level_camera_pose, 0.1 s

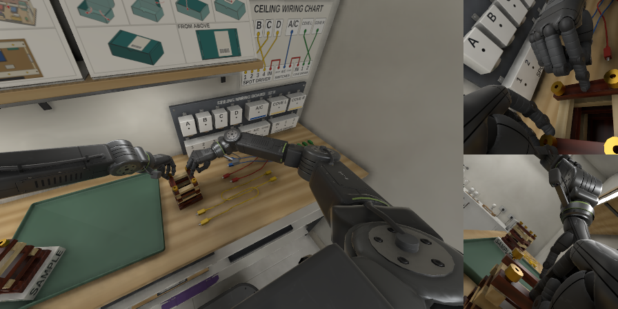R -146 453 367, -53 80 -29, -70 -60 -39, 0, tips 17 37 67, 14 43 106, 5 37 62, -9 33 56, -18 32 50. L -229 444 355, 0 100 -1, -30 -1 -95, 5, tips 13 -30 104, 21 -50 105, 1 -45 104, -8 -34 51, -17 -32 47. Base. Head -25 44. Camera 568, 0 69 72, 100 0 0
R463613342447580471430440461000t500500500i500500500m500500500r500500500l500500500 L443611339500600499470499405005t500500500i500500500m500500500r500500500l500500500 B500500500 E500500

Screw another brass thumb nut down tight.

R464617342448581472429441461000i506471483m500499500 L443611339500600499470499405000t504464479i495518491m503513492r500500499l500500499
